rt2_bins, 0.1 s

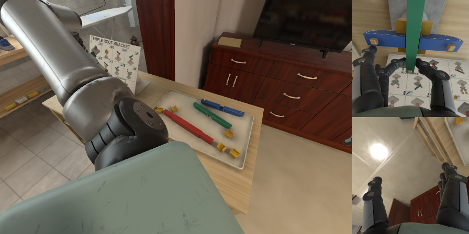R 591 -12 294, 0 0 -100, 0 100 0, 126, tips 0 -75 145, 23 74 147, 0 74 147, -23 74 147. L -9 865 163, 15 5 -99, -59 80 -5, 13, tips 0 17 144, 23 -77 145, 0 -14 145, -23 -78 145. Base. Head 65 48. Camera 86 75 599, 28 60 -75, 91 -42 0

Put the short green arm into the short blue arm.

0 128 128 128 128 128 128 0 128 128 128 128 128 128 128 128 128 128 128 128 128 128 127 128 128 128 255 128 128 128 128 128 128 128 128 128 128 128 128 128 128 128 128 128
